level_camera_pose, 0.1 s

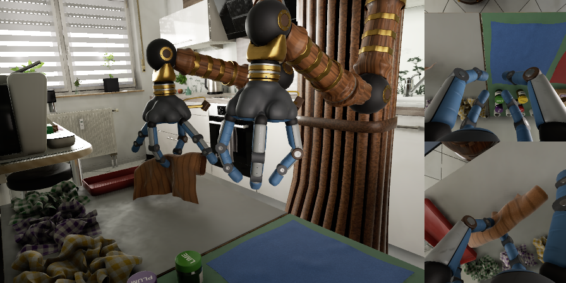R -129 220 781, 0 100 -1, -57 0 -82, 15, tips 0 -16 179, 146 0 157, 0 18 179, -146 0 157. L 75 191 537, -11 99 -8, 98 10 -15, 50, tips 0 35 179, 34 0 179, 0 -35 179, -35 0 179. Base. Camera 1100, -1 22 98, 100 5 0
R468555445500600499443500418015t500500500i500500500m500500500r500500500 L519548384489599492598510485050t500500500i500500500m500500500r500500500 B500500500

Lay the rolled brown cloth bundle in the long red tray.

R464554450500600500451500413012t500501500m500498500r501500500
